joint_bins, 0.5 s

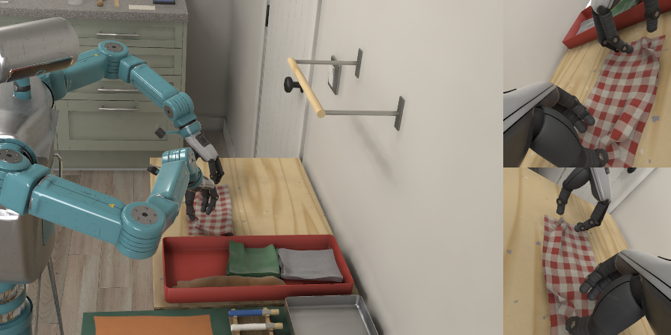R joints 85 24 -80 101 56 -64 34, 529 14 46, 0 1 -100, 70 71 1, 36, tips 15 21 124, 21 72 125, 4 72 125. L joints 107 53 -108 106 76 -41 22, 556 194 45, 0 1 -100, -79 62 0, 36, tips 15 -22 124, 21 -73 126, 4 -73 125. Torso joints 219. Base. Camera 358 -1572 1019, 17 87 -46, 99 -15 8

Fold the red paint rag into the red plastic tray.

135 124 131 113 148 130 103 95 128 128 128 128 128 128 128 128 128 134 129 130 129 151 127 99 96 128 128 128 128 128 128 128 128 128 128 128 128 128
